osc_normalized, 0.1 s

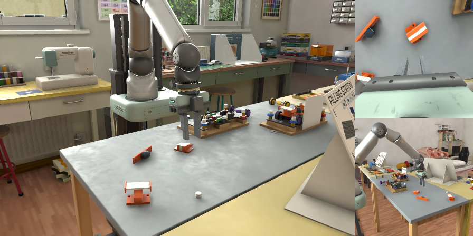R 589 -139 73, 13 0 -99, 5 100 0, 31. Camera 1189 -623 373, -77 56 -31, 58 81 0

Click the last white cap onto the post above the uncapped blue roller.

[0.126, -0.085, -0.012, -0.006, -0.029, -0.008, 0.43]
